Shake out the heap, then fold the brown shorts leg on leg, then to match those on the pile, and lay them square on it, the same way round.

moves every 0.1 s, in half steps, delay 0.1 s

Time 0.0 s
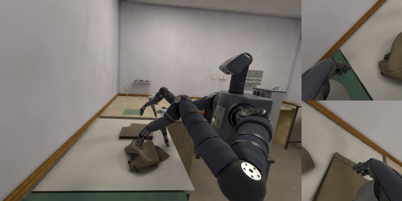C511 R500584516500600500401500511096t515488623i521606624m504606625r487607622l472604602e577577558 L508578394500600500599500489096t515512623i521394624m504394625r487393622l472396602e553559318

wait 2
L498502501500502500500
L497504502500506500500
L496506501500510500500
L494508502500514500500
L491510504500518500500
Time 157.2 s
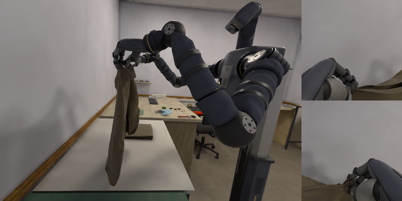C511 R465496470462577449417447483000t517548621i525558626m503555625r488549622l473552610e556517541 L471495388456579542584553490000t511449620i521444626m504442628r487453622l472451609e554532333

hold
hold
hold
hold
hold
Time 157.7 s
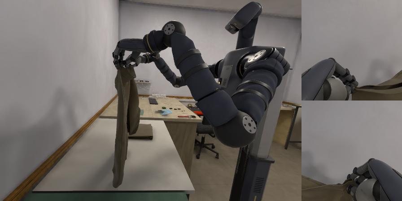C511 R466496470462577449417447483000t517548621i525558626m503555625r488549622l473552610e556517541 L471495388456579542584553490000t511449620i521444626m504442628r487453622l472451609e554532333

hold
hold
hold
hold
hold
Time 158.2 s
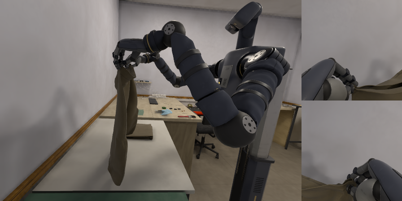C511 R465496470462577449417447483000t517548621i525558626m503555625r488549622l473552610e556517541 L471495388456579542584553490000t511449620i521444626m504442628r487453622l472451609e554532333

hold
hold
hold
hold
hold
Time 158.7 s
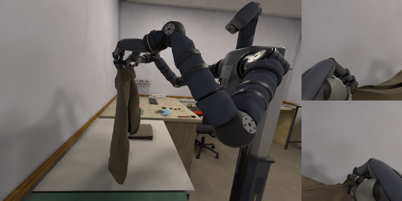C511 R466496470462577449417447483000t517548621i525558626m503555625r488549622l473552610e556517541 L471495388456579542584553490000t511449620i521444626m504442628r487453622l472451609e554532333

hold
hold
hold
hold
hold
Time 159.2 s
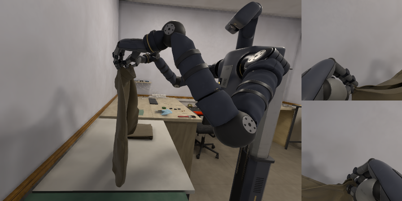C511 R465496470462577449417447483000t517548621i525558626m503555625r488549622l473552610e556517541 L471495388456579542584553490000t511449620i521444626m504442628r487453622l472451609e554532333

hold
hold
hold
hold
hold
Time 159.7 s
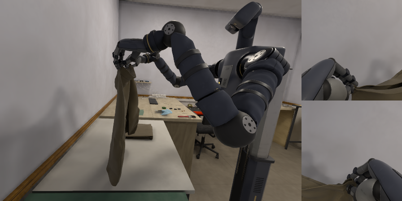C511 R465496470462577449417447483000t517548621i525558626m503555625r488549622l473552610e556517541 L471495388456579542584553490000t511449620i521444626m504442628r487453622l472451609e554532333

hold
hold
hold
hold
hold
